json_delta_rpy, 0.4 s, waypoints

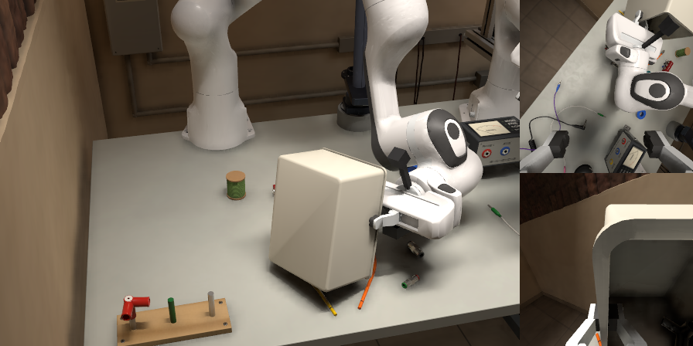R 595 -67 136, 64 -77 5, -76 -64 -15, 3. L 520 221 300, 5 -43 -90, -64 -70 30, 80. Camera 1402 -259 759, -84 0 -55, 1 100 -1

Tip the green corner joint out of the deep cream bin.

{"right": {"position": {"x": 14.2, "y": -18.8, "z": 18.3}, "rotation": {"roll": 5.9, "pitch": 5.0, "yaw": 0.4}, "grip": 0.00}, "left": {"position": {"x": 0.0, "y": 0.0, "z": 0.1}}}
